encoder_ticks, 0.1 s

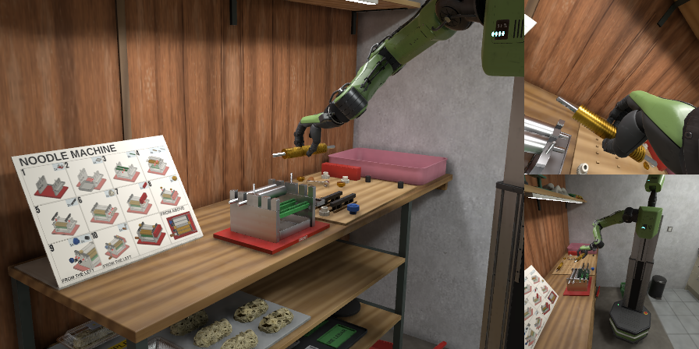R joints -38 66 123 -101 120, 268 -526 215, 1 -36 -93, 11 -93 35, 25, tips 15 29 124, 23 69 125, 6 69 125, -10 42 56. Torso joints 859. Base. Camera 1095 702 469, -47 -85 -22, -87 49 0
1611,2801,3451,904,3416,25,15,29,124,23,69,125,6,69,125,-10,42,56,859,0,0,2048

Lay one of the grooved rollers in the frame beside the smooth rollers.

1607,2805,3456,902,3422,10,16,45,119,23,62,123,6,62,122,-10,42,56,859,-1,0,2119
